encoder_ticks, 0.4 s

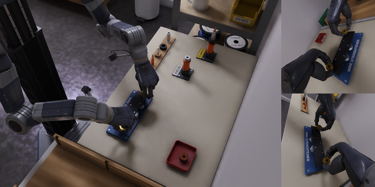R joints 25 22 -40 99 38 -85 -35, 462 -66 912, 1 0 -100, 52 85 0, 22, tips 16 28 124, 24 64 125, 7 65 125, -10 42 56, -22 41 51. L joints 56 20 -74 111 25 -78 -5, 443 108 911, 0 1 -100, -85 52 0, 22, tips 14 -29 124, 23 -65 125, 6 -66 125, -10 -42 56, -22 -42 51. Torso joints 637. Base. Camera 835 -479 1833, -35 50 -80, 83 55 -2
2334,2303,1594,3171,2480,1081,1649,22,16,28,124,24,64,125,7,65,125,-10,42,56,-22,41,51,2689,2279,1204,3314,2327,1156,1993,22,14,-29,124,23,-65,125,6,-66,125,-10,-42,56,-22,-42,51,637,0,0,2048

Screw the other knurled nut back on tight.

2328,2273,1595,3198,2416,1104,1722,7,17,45,119,22,57,123,6,56,122,-11,43,55,-21,41,52,2699,2303,1208,3294,2409,1164,1906,7,16,-45,119,22,-58,123,6,-57,122,-11,-42,57,-21,-42,51,636,0,0,2048
